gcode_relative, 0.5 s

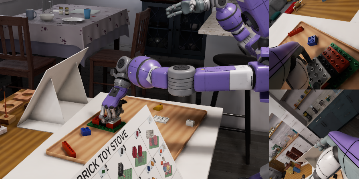R 494 -248 418, 28 94 -20, 94 -31 -12, 96, tips 15 -12 123, 21 106 124, 4 106 125, -13 107 122. L 659 184 32, -9 -9 -99, -37 -92 12, 34, tips 16 -14 108, 15 -81 109, 7 -45 63, -11 -43 56. Base. Camera 190 1570 680, 25 -91 -33, -96 -28 3

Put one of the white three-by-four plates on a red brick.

T2 G91 G1 X0.3 Y0.4 Z1.1 A3.7 B-1.3 C0.1 S18.2
